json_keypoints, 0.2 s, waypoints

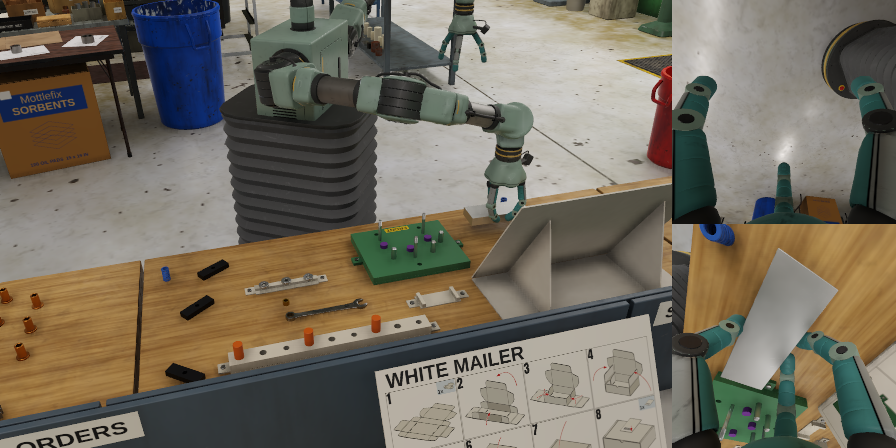R 606 -175 54, 0 0 -100, 53 -85 0, 46, tips 0 -52 148, 15 14 148, -15 14 148. L 375 477 234, 0 0 -100, 0 -100 0, 142, tips 0 82 147, 71 -41 147, -71 -41 147. Base. Camera 684 -1477 788, -31 80 -52, 94 35 -3
{"right": {"points": [605.8, -175.3, 173.7, 588.8, -147.3, 53.7, 623.4, -203.2, 53.8], "thumb": [0.0, -52.1, 148.3], "index": [14.5, 13.8, 148.0], "middle": [-15.1, 13.8, 148.0]}, "left": {"points": [375.4, 477.2, 354.1, 375.2, 395.9, 234.3, 375.2, 558.0, 234.0], "thumb": [0.0, 82.0, 146.6], "index": [71.1, -41.0, 146.5], "middle": [-71.1, -41.0, 146.5]}, "base": [0.0, 0.0, 0.000]}

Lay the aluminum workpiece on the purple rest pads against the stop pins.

{"right": {"points": [579.0, -204.1, 193.5, 564.7, -182.4, 73.7, 591.6, -225.1, 73.3], "thumb": [0.0, -24.7, 143.5], "index": [7.1, -3.3, 141.9], "middle": [-8.2, -2.2, 142.5]}, "left": {"points": [375.4, 476.9, 354.2, 375.1, 395.7, 234.3, 375.1, 557.8, 234.2]}, "base": [-0.1, 0.1, 0.000]}
